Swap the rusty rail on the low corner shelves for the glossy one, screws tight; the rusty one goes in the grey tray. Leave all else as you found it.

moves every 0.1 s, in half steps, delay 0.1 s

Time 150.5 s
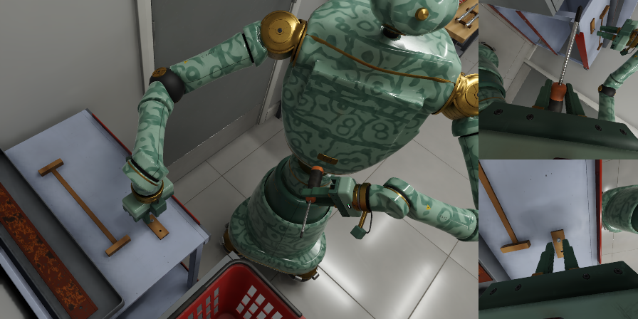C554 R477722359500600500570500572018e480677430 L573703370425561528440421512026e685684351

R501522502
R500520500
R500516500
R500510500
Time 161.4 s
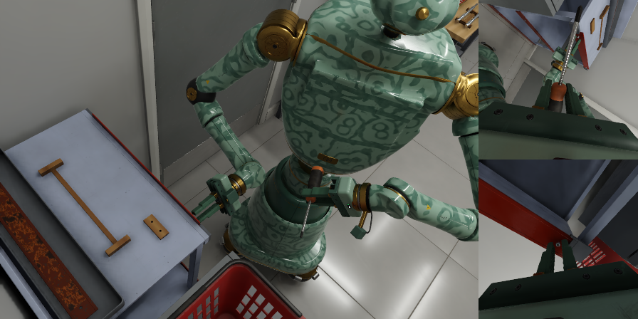C554 R505733367430500428549573452015e502709460 L573704370425561528440421512026e685684351

R541498567500488500500e490484543 L481510514
R543496583502484499500e482474553 L457524530
R546492593502480501500e478464559 L430538546
R548490598503476503500e471456559 L413546557498498501500
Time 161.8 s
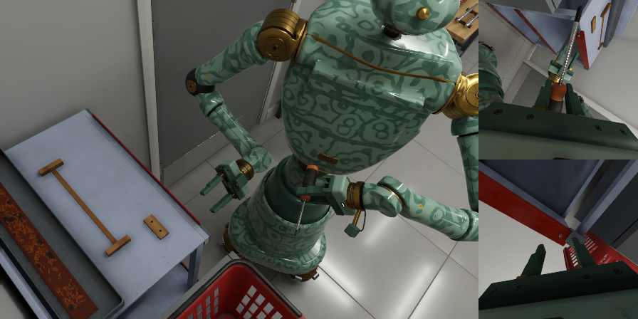C554 R514733380436501423553573457052e500706469 L568706373426561528440421512026e680687351

R550488606506472505500e469448557 L407550561
R550486604506472505500e471450550 L409548560498498501500
R550484598506474505500 L411548560498498501500
R550484592506474505500 L416548556
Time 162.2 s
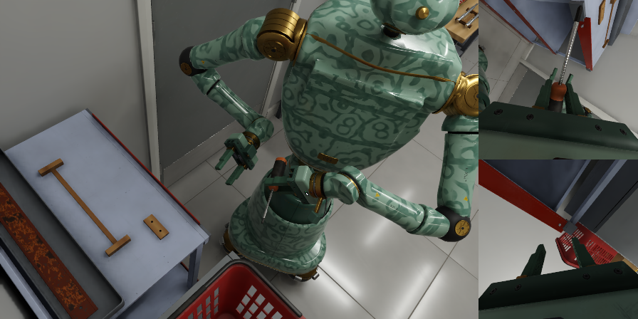C554 R524731402452504413559576471052e494696480 L550717385426561527440421513026e660697357

R554484590507474504500 L420546549498498501500
R548486578506480505500 L430544539
R535490554503486503500 L441542528
R522494531502492501500 L455534517
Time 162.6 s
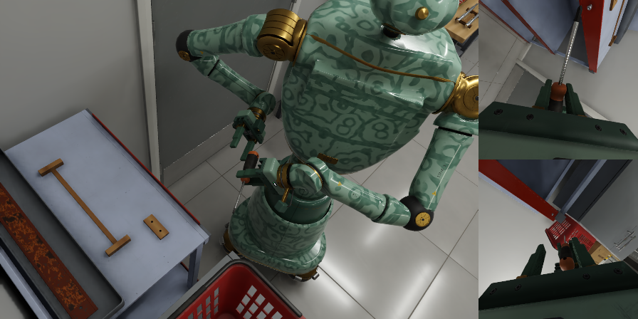C554 R534727420467508406561578485052e491688488 L533727395425561526440421513026e644703366

R510498512501496502500 L470522511
L483514507
hold
hold
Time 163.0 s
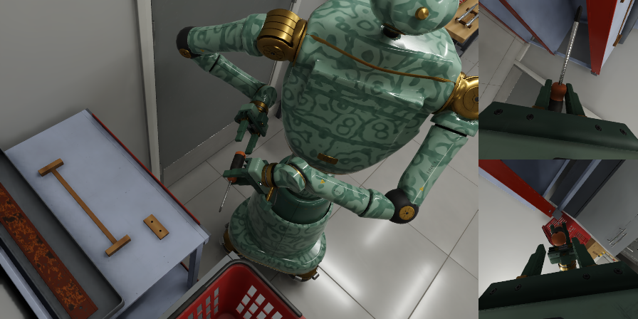C554 R537727424470508405560579488052e491687489 L526732398425561526440421513026e638705371

hold
hold
R496502487
R491504471498498501500
R485504448e490506472
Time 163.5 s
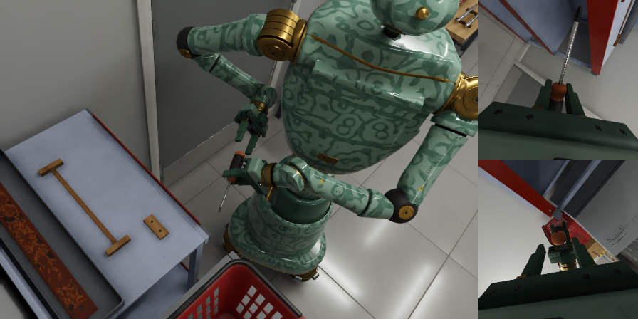C554 R537727423470508405560579488052e491687488 L526732398425561526440421513026e638705371

R480506431e487508464
R478504427e488508466
R481504435e491506471
R486502452
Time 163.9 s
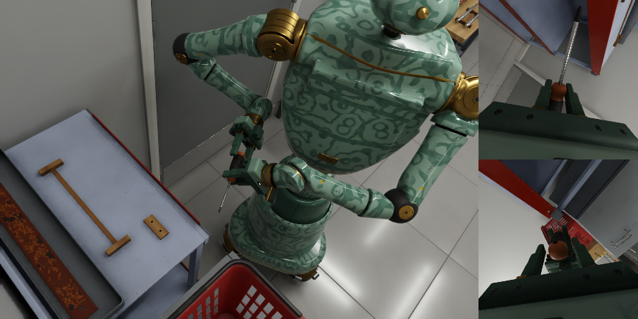C554 R533728410471506404560579487052e489689482 L526733398425561526440421513026e638705371

R491500471
R499500488
hold
hold
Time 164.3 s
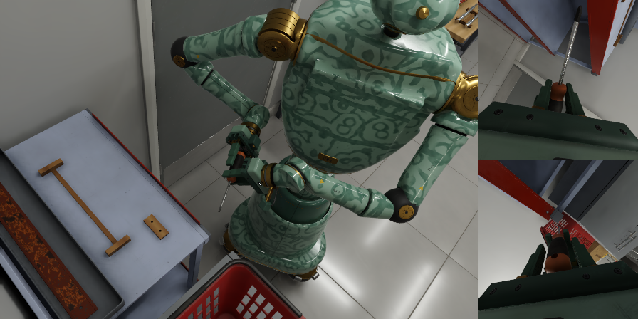C554 R531729403471507404560579487052e488689479 L526733398425561526440421513026e638705371

R500498500500500500460
R500500500500500500460
R500500500500500500460
R501500502500500500490
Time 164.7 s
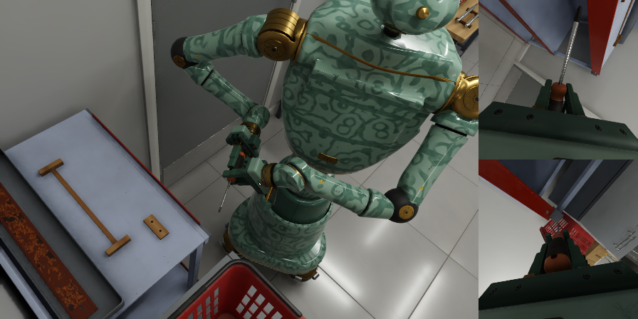C554 R531729403471507404560579488032e488689479 L526732398425561526440421513026e638705371

R501498502500500500490
R501498502500500500490
hold
R500500500
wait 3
L500500500500500500524
hold
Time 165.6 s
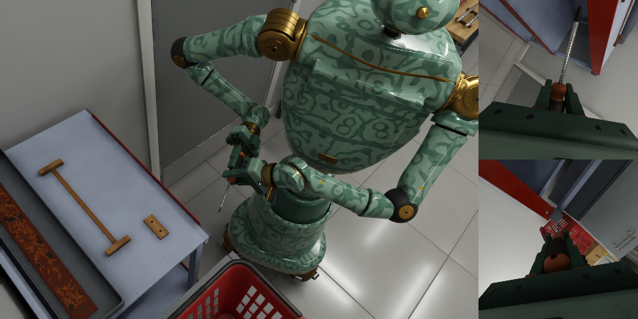C554 R531729403471507404560579488032e488689479 L526732398425561526440421513026e638705371

hold
hold
L502498501
hold
L512490497
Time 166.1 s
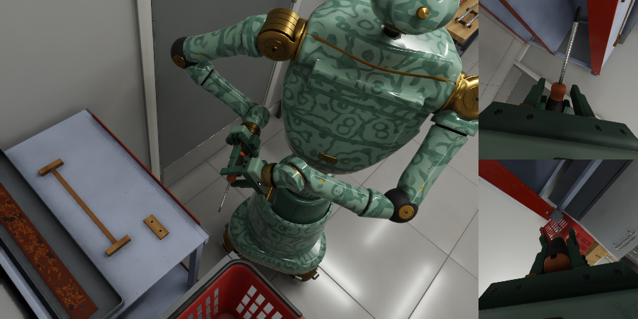C554 R531729403471507404560579488032e488689479 L526732398425561526440421513050e638705371

L526478490
R499498502501500504500 L547462482
R495500510503500512500 L569448473
R482502524512500528500 L582442461
